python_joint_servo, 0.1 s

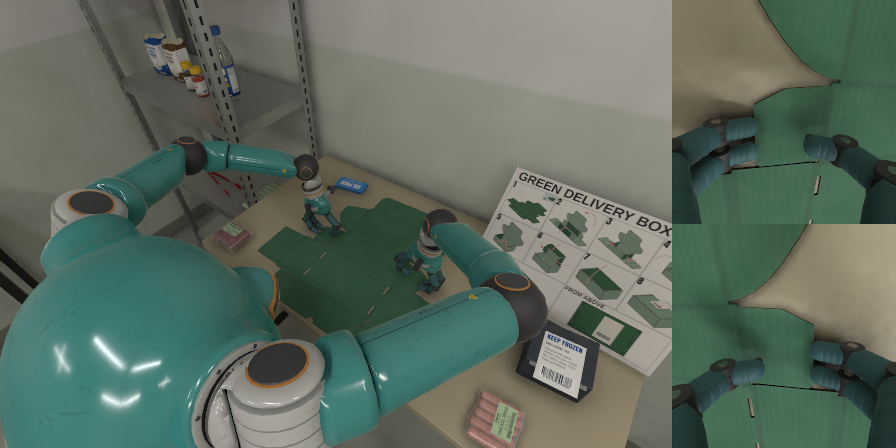R joints 84 48 -87 79 -85 60 -45, 531 -145 790, 0 20 -98, 1 -98 -20, 36, tips 0 -24 129, 12 29 134, -12 29 134. L joints 77 49 -77 80 -91 66 -44, 529 161 790, 0 -19 -98, 1 -98 19, 36, tips 0 24 129, 12 -29 134, -12 -29 134. Torso joints 469. Base. Camera -14 -390 1573, 53 49 -70, 63 -78 -7
right.servo_j([1.459, 0.842, -1.511, 1.384, -1.476, 1.046, -0.786])
right.gripper.move(0.036)
right.move_thumb(0.000, -0.024, 0.129)
right.move_index(0.012, 0.029, 0.134)
right.move_middle(-0.012, 0.029, 0.134)
left.servo_j([1.351, 0.860, -1.342, 1.395, -1.580, 1.151, -0.775])
left.gripper.move(0.036)
left.move_thumb(0.000, 0.024, 0.129)
left.move_index(0.012, -0.029, 0.134)
left.move_middle(-0.012, -0.029, 0.134)
torso.move(0.469)
base.move(0.000, 0.000, 0.000)

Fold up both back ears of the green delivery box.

right.servo_j([1.477, 0.844, -1.500, 1.402, -1.463, 1.057, -0.771])
right.gripper.move(0.021)
right.move_index(0.012, 0.020, 0.131)
right.move_middle(-0.012, 0.020, 0.132)
left.servo_j([1.369, 0.858, -1.332, 1.410, -1.567, 1.163, -0.760])
left.gripper.move(0.021)
left.move_index(0.012, -0.020, 0.131)
left.move_middle(-0.012, -0.020, 0.131)
